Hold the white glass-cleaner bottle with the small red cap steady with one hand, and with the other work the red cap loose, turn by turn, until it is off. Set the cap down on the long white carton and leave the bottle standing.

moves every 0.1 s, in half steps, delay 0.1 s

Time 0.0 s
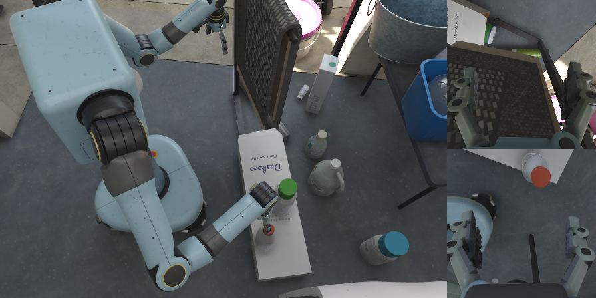C565 R522791319500600500548500412104e459724271 L487771492500600500453500588104e420740457

hold
R502504498500500496500 L498500500500502500500
R506510498503500492500 L498500498500506500500
R514520497505500484500 L494500496502514498500
R525532494506500474500 L492502493504522498495
R529536492509500467500 L489504491504528498500
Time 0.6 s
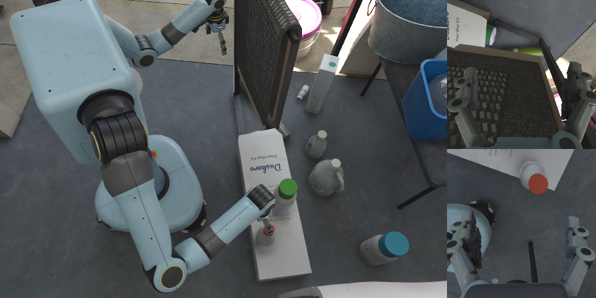C565 R524795318509600502547497412104e457723270 L486771492501600501459499591102e419741456

R533532492511500463500 L487504491506532498500
R533526490513498463500 L487504491506532498500
R533522490513498463500 L489504491506532498496
R531518490513498461500 L489504491504534498500
R529516490513498461500 L487506489504534498500
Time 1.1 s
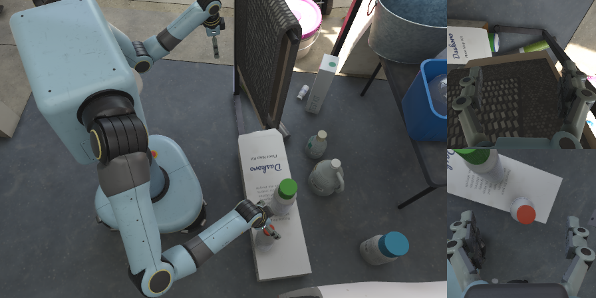C565 R533803316540591512546491412104e449722267 L483772489504600506488495599095e415743451

R525512490515496463500 L487504491506532496500
R523506490517494465500 L489504491506532498496
R519504489517494465500 L489504491504532498500
R513502489519492465500 L489504489504532498500
R507500488519490467500 L487504491506534498500
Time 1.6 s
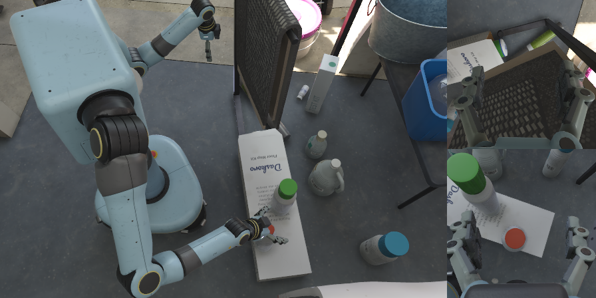C565 R539805314565571526547489412104e442722267 L480774487508599509518490598091e410746447

R503500488520488469500 L487504491506534498496
R495502488520486471500 L489504491504532498500
R489502487522482474500 L489504489504532498500
R483500487522480476500 L489504489506532496500
R475500486524478478500 L489506489506532496495
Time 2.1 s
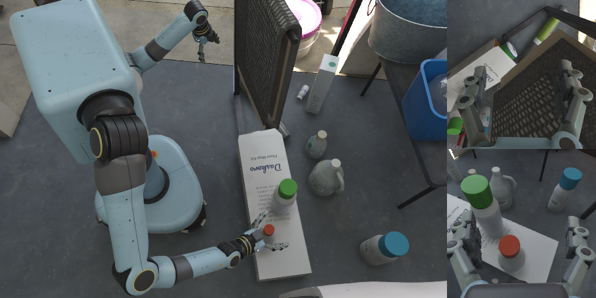C565 R538806310576545547556492418104e439724268 L477775484513599511547485587087e405748443

R469498484523476482500 L489504491504532498500
R463496479523474484500 L489504491504534498500
R460492475521472486500 L489504491504532498500
R458488473519472487500 L489504491504528498500
R466486475517476491500 L490502493504522498500
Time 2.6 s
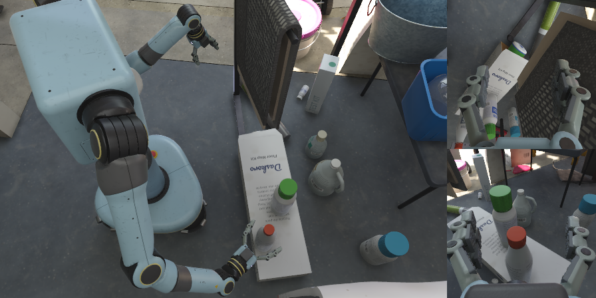C565 R529805304567522571573498432104e442729273 L474776482518598511570480568082e398749440

R475488480512484495500 L494502496502516498497
R487490489506492496500 L496502496502508500497
L498500498
L500500500500500500500
hold
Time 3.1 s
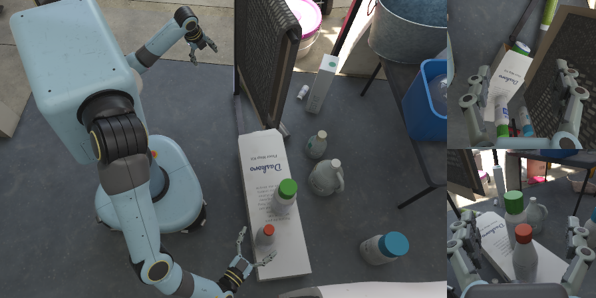C565 R524803301560514579580500440104e446730275 L473777480520597511577478560079e396750438

hold
R500500500
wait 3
R500502500 L500502500
R500510500e504512502 L498510500e500510500
R498522498e502522500 L498522498e500524500
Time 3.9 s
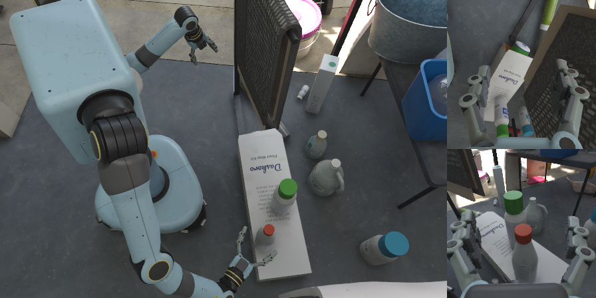C565 R524803301560514579580500440104e447731276 L473777481520597511577478560079e396750439

R498532498e500532498 L498534498e500536500
R498540498e504538500 L500540500e502542500
R498548500e509546509 L500548500e500544502
R498554500e513550515 L500554500e498544500
R500548500e509546509 L498550500500500502500e500544500
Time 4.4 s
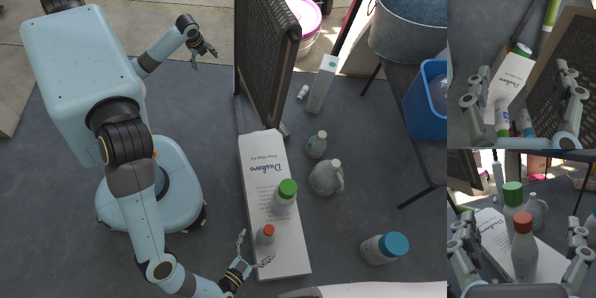C565 R523813300560514579580500440104e448740277 L473787480520597511577478560079e396759438

R500542500e504540500 L498542500e502544502
R500540500e502538498 L500540500e502544500
R500542500500500502500e504540500 L500542500e500544500
R500538500e502538498 L500540500e500544500
R500540500e504538500 L500540500e500542500
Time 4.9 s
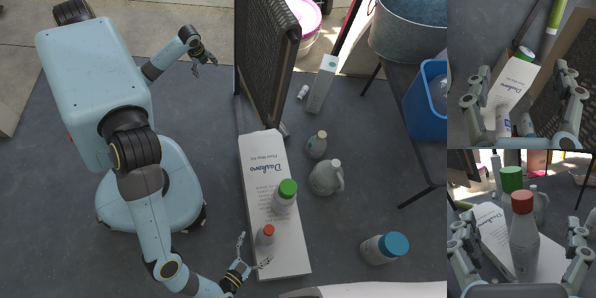C565 R523825300560515579580500440104e450751278 L473800480519598510577479561079e396771438

R498540498e504538500 L500540500e500542500
R500538500e502538500 L500538500e502542502
R500538500e504538500 L500538500e500542502
R500540500e504538500 L500538500e500542500
R500540500e504538500 L500540498e500544500
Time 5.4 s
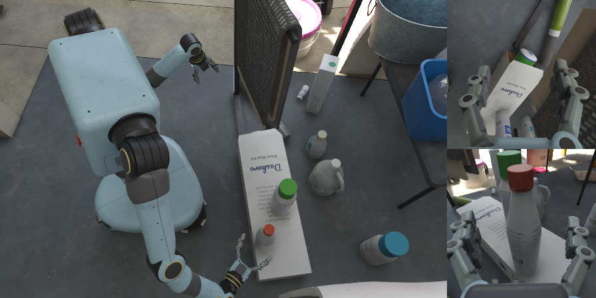C565 R523836300560515579580501440104e451761278 L473810480519598510577479561079e396782438

R500540500e504538500 L498540498e500544500
R500542500e506540502 L500542500e500544502
R500542500e506542504 L500542502e500544502
R500540500e506540502 L500540500e500544502
R500538500e504538500 L500538500e502542500
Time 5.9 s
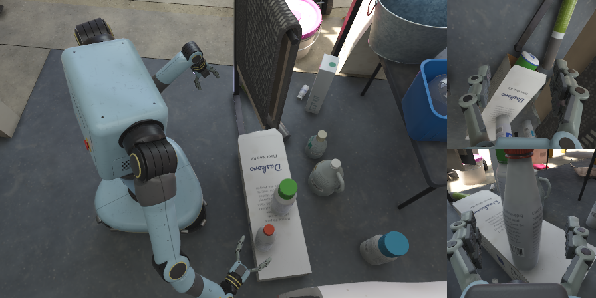C565 R523847300560515579580501440104e452772279 L472822480519598510577479561079e396794437

R502536500e504538500 L502538500e502542500
R502534502500500498500e504536498 L502534500e502542502
R502528502e499530492 L502526500500500498500e504542502
R502518500e497520492 L502516500e504532502
Re500510496 Le502516502
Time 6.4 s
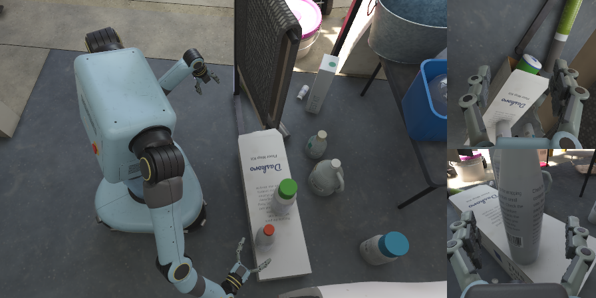C565 R524857301560514579580500440104e453782278 L473831480519598510577478561079e397805437

R500500500
R500502500500500500500
R500502500
hold
R498500500
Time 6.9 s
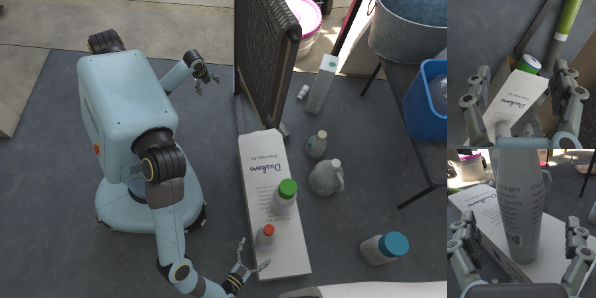C565 R524858301560514579580500440104e453783278 L473832480520597510576478561079e397807437

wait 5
R505500508
R513500517
R524498532
R531498544
R536500551
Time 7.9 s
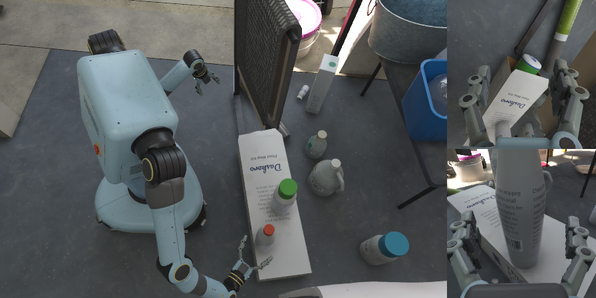C565 R527858304560514579580500440104e453783278 L473832480520597510576478561079e397807437

R534500549
R527498538
R516498523
R507500511
R502500502
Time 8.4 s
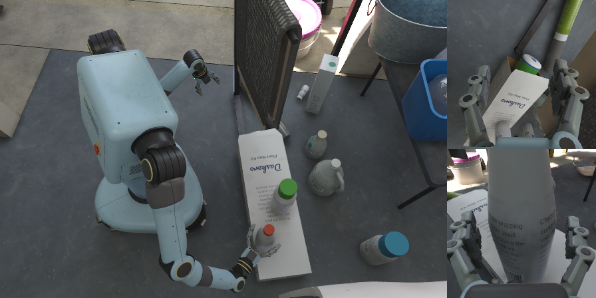C565 R535858315560514579580500440104e454785281 L473832480520597510577478561079e397807437

hold
R500500500500500500465
hold
hold
hold
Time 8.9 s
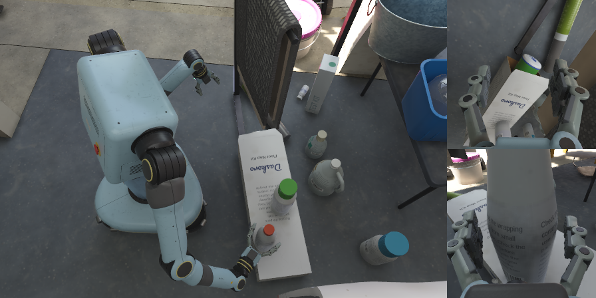C565 R535858316560514579580500440096e454785281 L473832480520597510576478561079e397807437

hold
hold
hold
hold
R498498500500500500490
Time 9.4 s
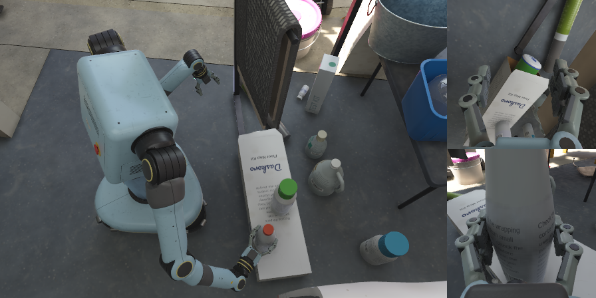C565 R535858316560514579580500440073e455786281 L473832480520597510576478561079e397807437

R498492500
R498484500
R502470500
R502462500
R500464500
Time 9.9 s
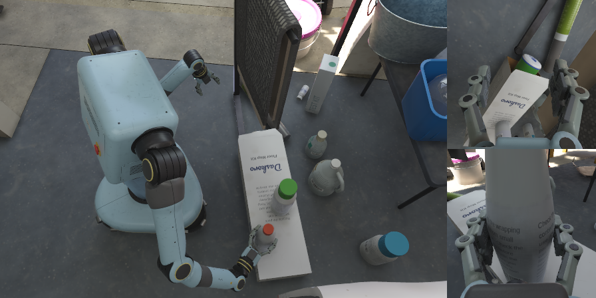C565 R535855316560514579580500440073e453783278 L473832480520597510577478561079e397807437

R498472500
R498484500
hold
hold
R495494508500498500500 L500500500500504500500
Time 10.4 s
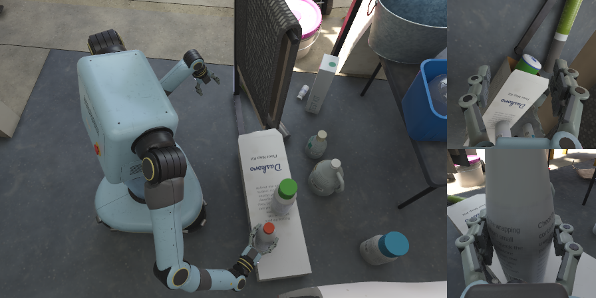C565 R535850316560514579580500440073e452779274 L473832480520597510577478561079e397807437

R489492517500496498500 L500500498500508498500
R479490533500490498500 L500498496500514498500
R470488550500486500500 L502498494502520498500
R459486567498482500500 L503498492502526498500
R448486580498476498500 L503500490502528498500
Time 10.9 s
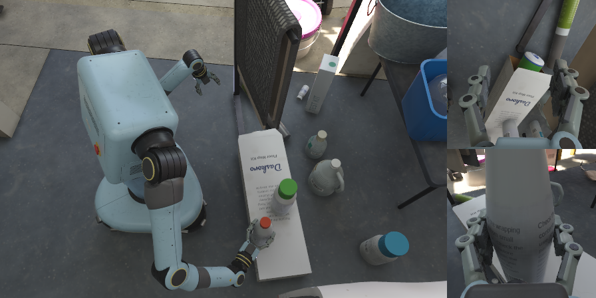C565 R531849322555514583583500445073e450778274 L473832480521597509582477552079e397807437

R443488590498474498500 L503500490502530498500
R443492594498474498500 L503498488500530498500
R441496594498472498500 L503498488500530498500
R443498594498472498500 L503498488502530498500
R447500596496472498500 L505500490502530498500
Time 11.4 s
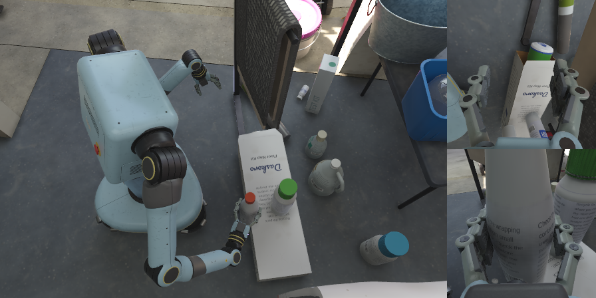C565 R516848346535516592594498465073e444781277 L474831477525597504593475528079e396807438

R448504598496472498500 L505498490500528498500
R450508599496472498500 L503498490500528498500
R453510597496472498500 L503498488502530496500
R457514597494472498500 L503498488502530496500
R460518599494472500500 L503498490500530498500
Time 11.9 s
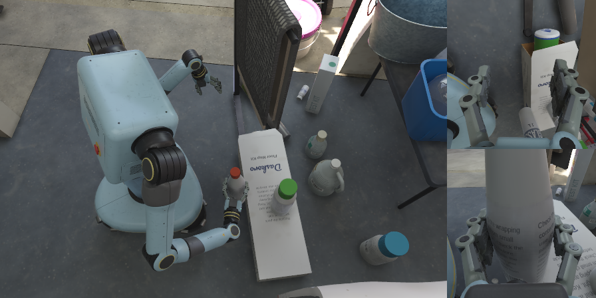C565 R503850372511518598599497489073e438791290 L476831474527596499596473501079e395807438

R464520602494472500500 L503498490500530498500
R468522602494472498500 L503500488500530498500
R472526600494474498500 L503498488502530498500
R476528600492474499500 L503498490502528498500
R478530601492474499500 L503498490500528498500
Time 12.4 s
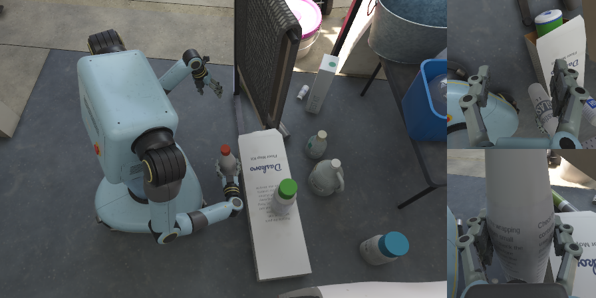C565 R493857399487524596599497514073e439803314 L476831471527596493592472474079e396807439

R480532601492474497500 L503498490500530498500
R482534599492474497500 L503498490502530496500
R484532599490474499500 L503498488502530496500
R484532601488476499500 L503498488500530498500
R482530603488476499500 L505498490500528498500
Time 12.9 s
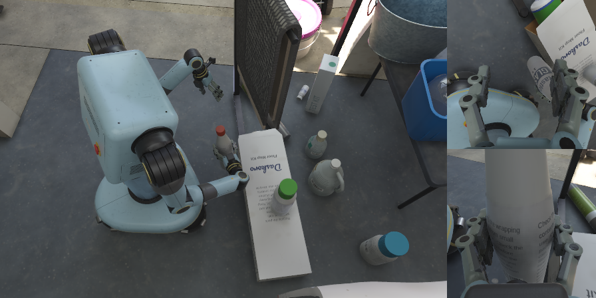C565 R488867425465530588593498538073e450807341 L477831468527595487581470449079e397807439

R482524599490476499500 L503498490502526498500
R483518595490478499500 L501498490502522498500
R482512581490482499500 L500498494500516498500
R483506565490486499500 L500500498500510500500
R489502545492490499500 L500498498
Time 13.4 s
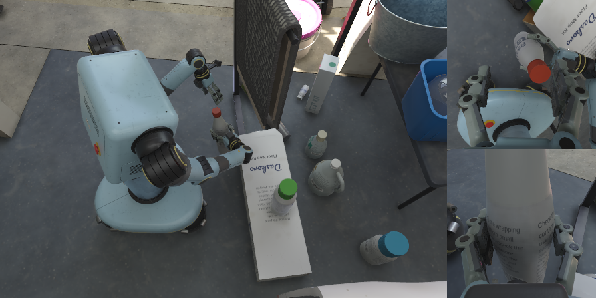C565 R483875450448537577583503556073e469800367 L478831466525595482567470432079e399807439

R494498530496494498500e531480534
Re513492515
R500496504
hold
hold
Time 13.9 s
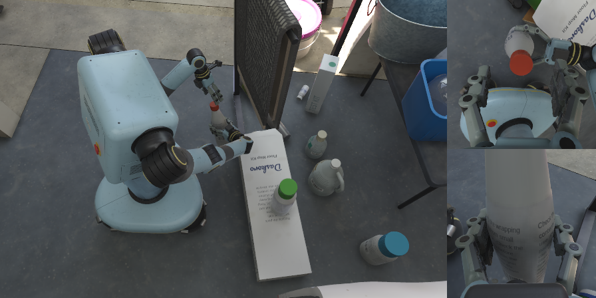C565 R482875456444540573580504559073e476795374 L478830466524595482566470431079e400807439

R500498502498500500500
hold
L500502498500500500497
L500508496498500502497
L500520494498500506491
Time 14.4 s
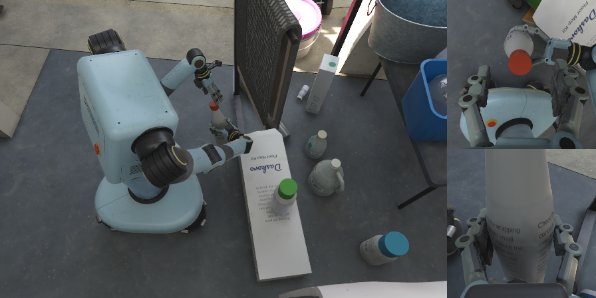C565 R481875457444540573580505559073e475795374 L478831466524595482566470431077e400807439

L501532490495500510500
L501538488495500512489
L501540486495500512500
L501536488495500510494
L501524492498500506500
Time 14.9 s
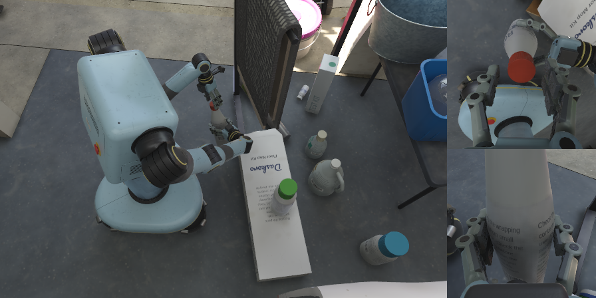C565 R481875457444540573580505559073e475795374 L479839463516596478568473432059e403806437

L500512496498500502500
hold
hold
hold
L500498500500500500460
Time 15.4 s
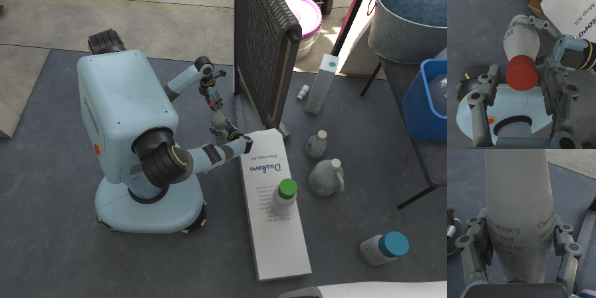C565 R481875457444540573580505559073e475795374 L479843462513596476569474433056e403806437

L500498500500500500460
L500498500500500500460
L498498500500500500460
L498498500500500500490
L500498500500500500490
